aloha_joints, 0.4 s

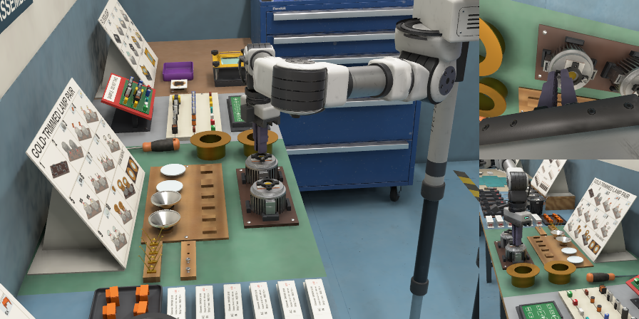R joints -37 99 94 130 85 81 -114, 564 -174 88, 0 0 -100, -37 93 0, 8. Torso joints 587. Base. Camera 766 1242 741, -10 -90 -43, -99 12 -2
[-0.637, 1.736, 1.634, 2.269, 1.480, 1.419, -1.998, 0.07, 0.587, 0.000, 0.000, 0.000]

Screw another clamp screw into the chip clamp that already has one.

[-0.642, 1.709, 1.622, 2.272, 1.496, 1.441, -1.015, 0.00, 0.587, 0.000, 0.000, 0.000]
